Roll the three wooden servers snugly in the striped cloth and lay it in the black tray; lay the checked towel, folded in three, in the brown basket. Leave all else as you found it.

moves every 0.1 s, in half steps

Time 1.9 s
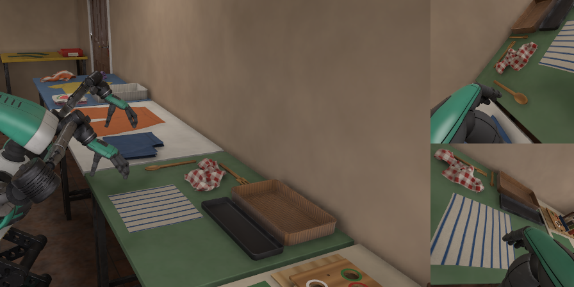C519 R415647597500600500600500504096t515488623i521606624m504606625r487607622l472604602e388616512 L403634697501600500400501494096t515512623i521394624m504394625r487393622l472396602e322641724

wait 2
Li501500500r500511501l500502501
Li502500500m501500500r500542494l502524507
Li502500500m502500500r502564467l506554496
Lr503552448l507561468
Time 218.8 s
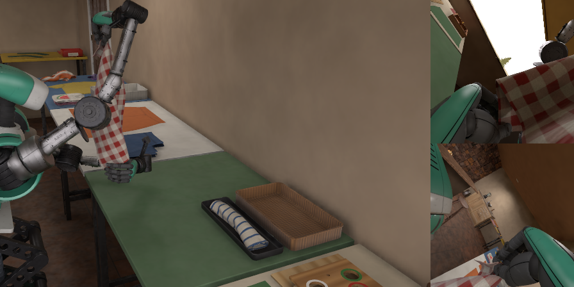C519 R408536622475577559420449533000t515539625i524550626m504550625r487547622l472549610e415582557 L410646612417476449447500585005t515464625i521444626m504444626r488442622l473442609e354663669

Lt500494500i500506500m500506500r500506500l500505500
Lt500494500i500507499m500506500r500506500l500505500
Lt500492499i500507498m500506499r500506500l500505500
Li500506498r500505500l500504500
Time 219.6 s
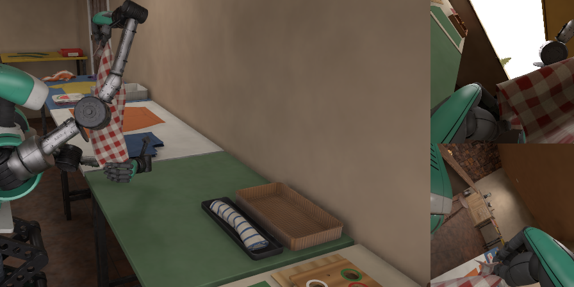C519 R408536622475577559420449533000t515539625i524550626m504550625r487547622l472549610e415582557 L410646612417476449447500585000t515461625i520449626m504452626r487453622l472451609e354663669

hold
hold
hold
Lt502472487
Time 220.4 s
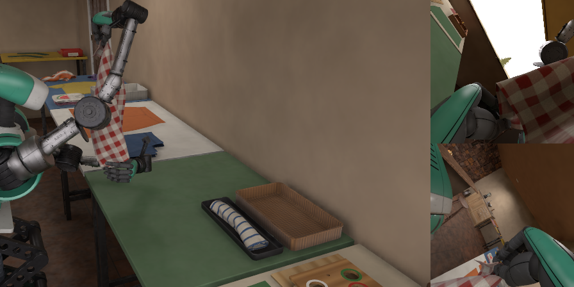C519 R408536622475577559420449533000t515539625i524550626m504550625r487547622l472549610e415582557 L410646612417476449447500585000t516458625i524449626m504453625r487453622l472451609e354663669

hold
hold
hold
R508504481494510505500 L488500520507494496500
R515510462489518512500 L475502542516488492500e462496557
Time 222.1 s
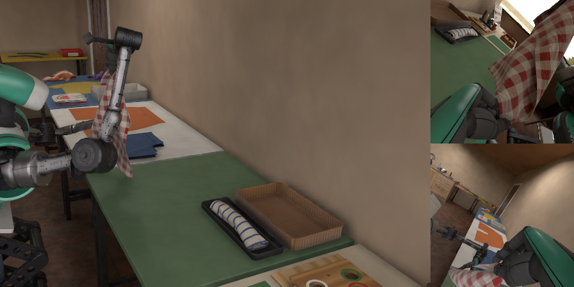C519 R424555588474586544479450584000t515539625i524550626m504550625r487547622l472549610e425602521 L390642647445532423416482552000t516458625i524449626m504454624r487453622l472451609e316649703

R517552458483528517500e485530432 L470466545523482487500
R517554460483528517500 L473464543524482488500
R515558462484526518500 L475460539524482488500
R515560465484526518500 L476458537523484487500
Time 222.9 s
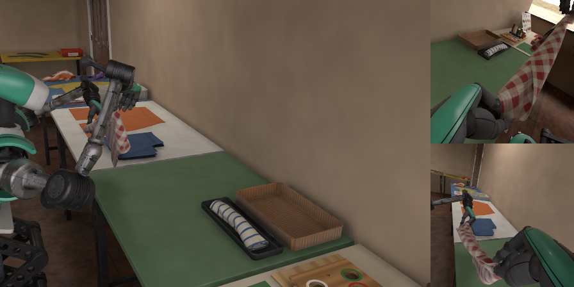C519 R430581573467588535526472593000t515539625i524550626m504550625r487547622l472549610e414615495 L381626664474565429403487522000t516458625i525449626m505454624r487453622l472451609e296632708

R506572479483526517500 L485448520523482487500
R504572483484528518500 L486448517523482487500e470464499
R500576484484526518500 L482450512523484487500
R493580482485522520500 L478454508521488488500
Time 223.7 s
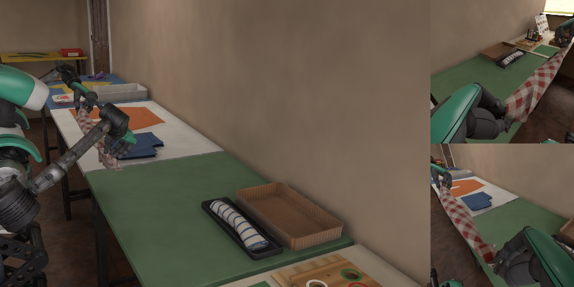C519 R424612564450582529550500587000t515539625i524550626m504550626r487547622l472549610e387614473 L371613667494581442400499509000t517458625i525449626m505454624r487453622l472451609e276617704

R452570473508476516500 L450566477480524501500
R467588478507480512500 L464588481483518501500
R483602488504488507500 L480604491488510502500
R497604497501496502500 L494606499496504501500
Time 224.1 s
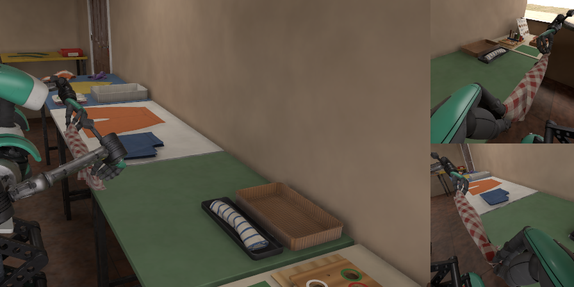C519 R414631558437574525537500593000t515539625i524550626m504550626r487547622l472549610e377611469 L361630661484574434403500523000t516458625i525449626m505454624r487453622l472451609e263607695

R518596509498506494500 L516598510506494501500
R535582518493516488500 L534584519514484499500
R550556526489524483500 L549558525520476499500
R558530530488526479500 L555534530523472499500
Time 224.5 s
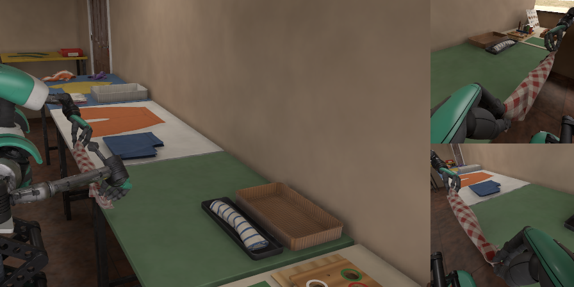C519 R420648562444578527546502589000t515539625i524550626m504550626r487547622l472549610e377611469 L367647665490579439401498514000t516458625i525449626m505454624r487453622l472451609e265607697

R561512533487528477500 L559514531523470499500
R561504533487530477500 L562508532523470499500
R565504535488528479500 L565508532524472498500
R570508538488528479500 L570510535524472498500
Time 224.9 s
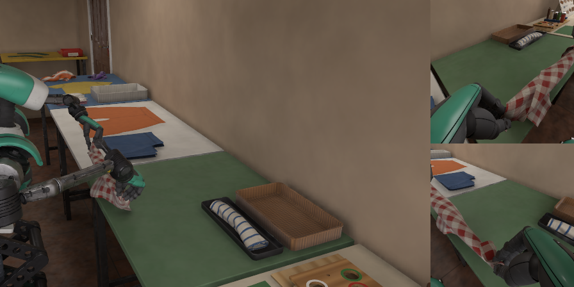C519 R433651568461588528562503578000t515539625i524550626m504550626r487547622l472549610e384612471 L380650672501588452400498494000t517458625i525449626m505454624r487453622l472451609e272613702

R577514543489528478500 L577516540522470498500
R585520547491528479500 L585524544520472496500
R590528550493524482500 L589532546519476498500e588586519
R592534552494520484500 L591538544516480497500e590574509
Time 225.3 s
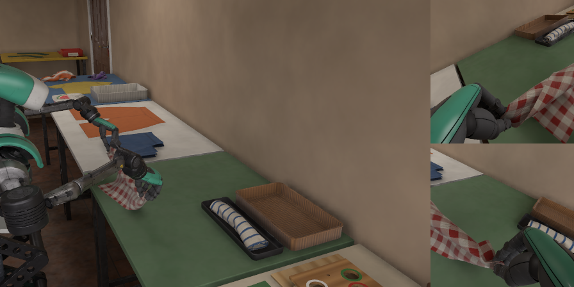C519 R450656577478594528576499565000t515539625i524550626m504550626r487547622l472549610e397620478 L397655681510593466403502475000t517458625i525449626m505455624r487453622l472451609e288631707

R590540550494518484500 L591542544515482496500e584562501
R589540548494516484500 L590544543515484496500e580554494
R590538550496516485500 L589544546515484496500e578544491
R590538550496518485500 L588544544515484496500e577536486
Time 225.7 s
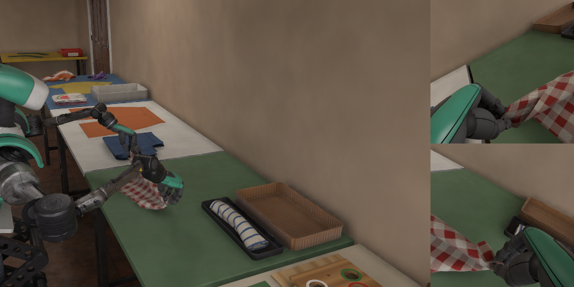C519 R469664587490596526582494556000t515539625i524550626m504550626r487547622l472549610e409631489 L417663691516596477407507464000t517458625i525449626m505455624r487453622l472451609e305643706

R588540550496518485500 L587546543513484497500
R582536546496516485500e541526565 L583540541513484497500
R566528536495512488500 L564532533512488498500
R546518524497508490500 L545524523509492498500
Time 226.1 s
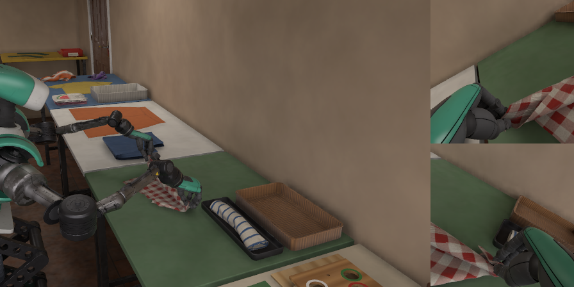C519 R486673595500597523587489548000t515539625i524550626m504550626r487547622l472549610e418637502 L433671699519597486411511456000t517458625i525449626m505455624r487453622l472451609e319648703

R524506514 L522512511506494498500
hold
L499500498502500499500
hold
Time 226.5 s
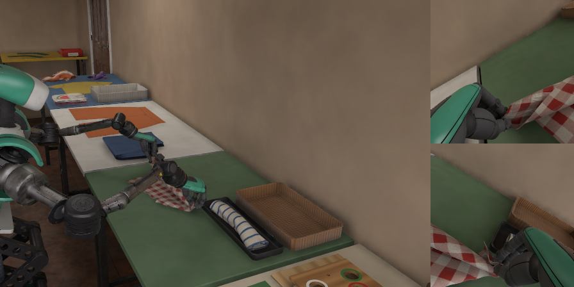C519 R489673597503597523588487546000t515539625i524550626m504550626r487547622l472549610e419638505 L436673701520597489412513454000t517458625i525449626m505455624r487453622l472451609e322649702

R500500500500502500500
hold
hold
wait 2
Ri496484493 L500498500500506500500
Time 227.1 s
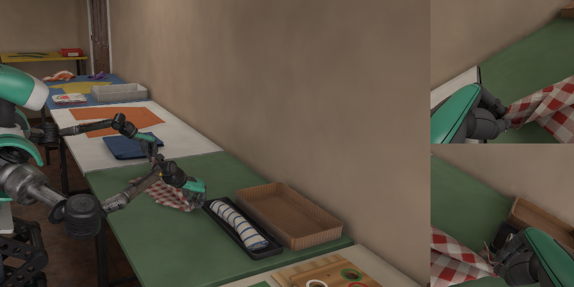C519 R489674597503597523588487545000t515539625i524550626m504550626r487547622l472549610e419638505 L436673701520597489412513454000t517458625i525449626m505455624r487453622l472451609e322649702

Rt502517493i497492497m500500498r499506501l499505501 L500498503500514500500
Rt501498498i499508500m500511500r500512501l498516501 L500498503500518500500
R500494500t501485500i500519500m500516500r499522500l499521500 L500498503500518500500
R498476501t501482500i499519500m500520500r500515500l501520499 L500498500500518500500
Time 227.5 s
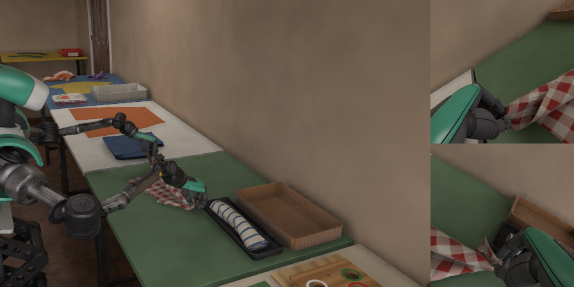C519 R489673597503597523588487545007t515536623i521557626m504559625r487559622l471563611e419638505 L436673701519597487408513464000t517458625i525449626m505455624r487453622l472451609e321649702

R491458508500498500500t500484501i499516499m500513500r501508499l502510499 L500498500499518498500
R466458531497494500500t500493500i500506499r501506499l501504499 L500498500499518498500
R439472555492492499500t500499500m500501500 L500500500500518500500
R423486571490490500500r500504500 L500500500500518500500
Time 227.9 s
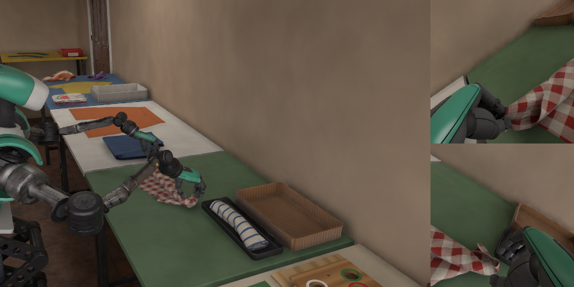C519 R483666603502598521587488549035t515522624i521572625m504572625r488571621l472573609e420637508 L436673701517597484404513476000t516458625i525449626m505455624r487453622l472451609e322648702

R420492576492490499500 L500500500500518500500
R420496576492490499500 L500498500500518500500
R419498574492490499500e518500553 L500498500500518500500
R419498574493490501500 L500498500500518500500
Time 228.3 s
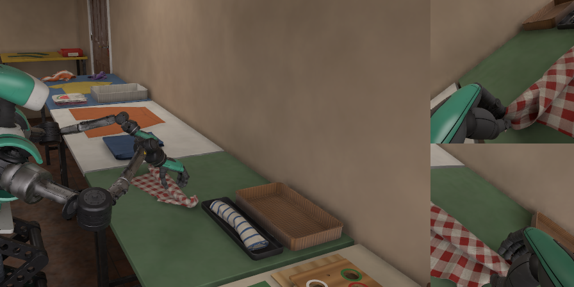C519 R466665619501599514583491555035t515522624i521572625m504571625r488572621l472573609e424638518 L436673701515597482401513489000t516458625i525449626m505454624r487453622l472451609e323648702

R419498574493490501500 L500498500499516498500
R419500574490490500500 L500500500499510498500
R419500574490490500500
R419498574493492501500e505496579
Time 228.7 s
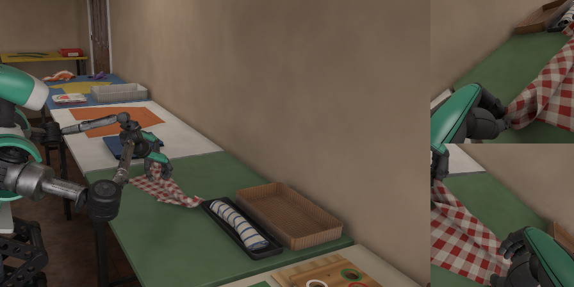C519 R449665634500600508579495561035t515522624i521572625m504571625r488572621l472573609e427639532 L436673701514597481401513497000t516458625i525449626m505454624r487453622l472451609e324648702

R419502574493492501500e502494581
R420504573492490499500
R421512570492490499500
R428518567494492499500
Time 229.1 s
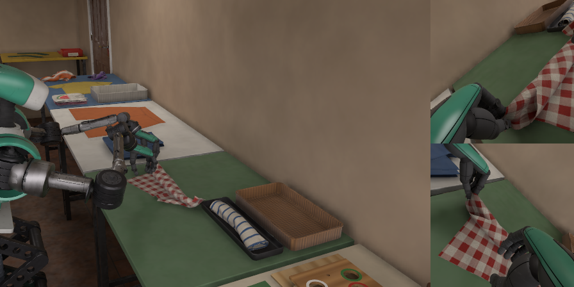C519 R433667650500600502575499567035t515522624i521572625m504571625r488572621l472573609e426638550 L436673701514597481401513497000t516458625i525449626m505454624r487453622l472451609e324648702

R435526559496494501500
R449528545497496500500
R464522532497496500500
R483512517
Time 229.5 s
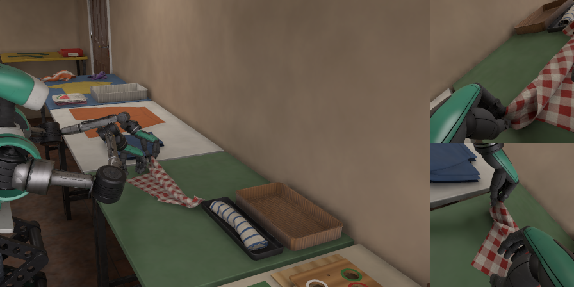C519 R422672660500600499572501569035t515522624i521572625m504571625r488572621l472573609e423640561 L436673701514597481401513497000t516458625i525449626m505454624r487453622l472451609e324648702

L500498500
hold
hold
hold
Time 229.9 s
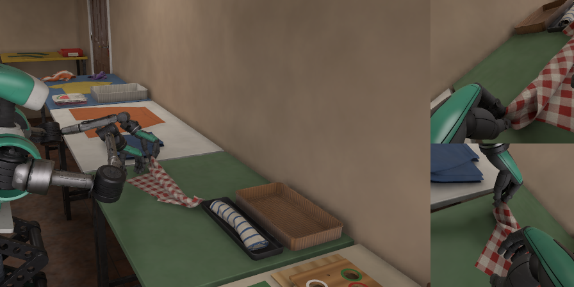C519 R421673660500600499572501569035t515522624i521572625m504571625r488572621l472573609e422641562 L436673701514597481401513497000t516458625i525449626m505454624r487453622l472451609e324648702

R495516509e498500507
R490532519503502500500
R491538518
R495534509
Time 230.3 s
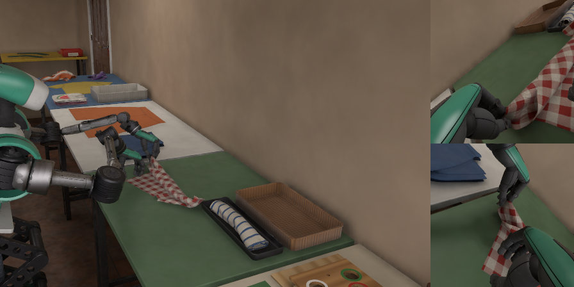C519 R420678663499600500573500569035t515522624i521572625m504571625r488572621l472573609e421642564 L436673701514597481401513497000t516458625i525449626m505454624r487453622l472451609e324648702

R500522503
hold
hold
hold
R500502500
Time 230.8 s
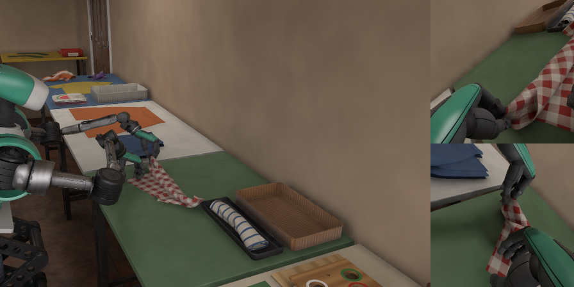C519 R420681664500600500573500569035t515522624i521572625m504571625r488572621l472573609e421644564 L436673701514597481401513497000t516458625i525449626m505454624r487453622l472451609e324648702

R500506500
R499508498
R497508500
R497510500
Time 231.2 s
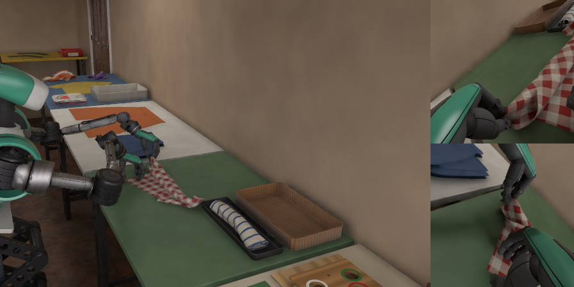C519 R420682664500600501573499569034t515522624i521572625m504571625r488572621l472573609e421644564 L436673701514597481401514497000t516458625i525449626m505454624r487453622l472451609e324648702

hold
R499510498i500499501
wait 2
Rm500501501
R499512498
hold
R499510498t501500500
Rm501501501
R499510498498500501500i501500500
hold
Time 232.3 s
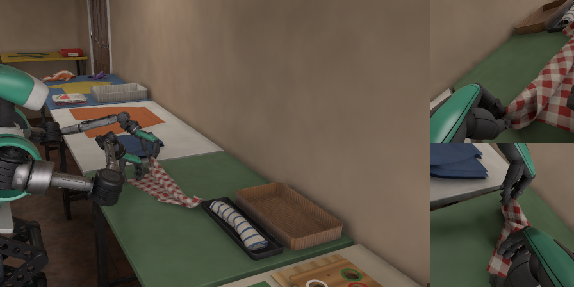C519 R420682664501600502573498569034t515522624i521571626m505571625r488572621l472573609e421644563 L436673701514597481401514497000t516458625i525449626m505454624r487453622l472451609e324648702

Rm500502501
Ri500501500
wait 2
R501510502t500504500i500495500m500495500r500495500l500495500
R504510505
R505510506i500495500m500495500r500495500l500495500
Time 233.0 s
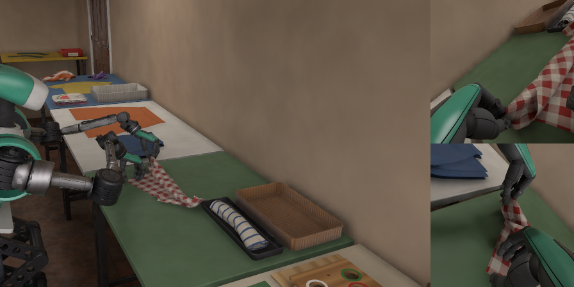C519 R421682664501600501573499569028t515524624i521567625m504567625r488568621l472569609e421644564 L436673701514597481401514497000t516458625i525449626m505454624r487453622l472451609e324648702

R504510505t500504500i500495500m500495500r500495500l500495500
R504510505500500500500t500505500i500495500m500495500r500495500l500495500
R504510505i500495500m500495500r500495500l501495500
R505512503t500506500i500495500m500495500r500495500l501495500
